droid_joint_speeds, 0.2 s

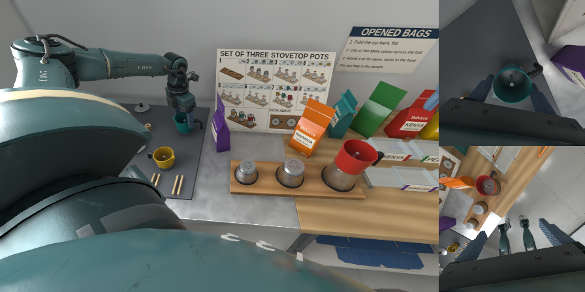R joints 121 17 -99 77 -62 97 -121, 478 -54 376, 0 0 -100, 0 -100 0, 110. L joints 84 82 -103 81 -88 71 -3, 399 557 71, 1 0 -100, -4 -100 0, 74. Torso joints 390. Base. Head 45 47. Camera 86 56 538, 48 48 -73, 71 -71 0

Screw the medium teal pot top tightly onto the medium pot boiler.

[0.00, 0.00, 0.00, 0.00, 0.00, 0.00, 0.00, 0.00, 0.00, 0.00, 0.00, 0.00, 0.00, 0.00, 0.00, 0.43, 0.000, 0.000, 0.000, 0.00, 0.00, 0.00]
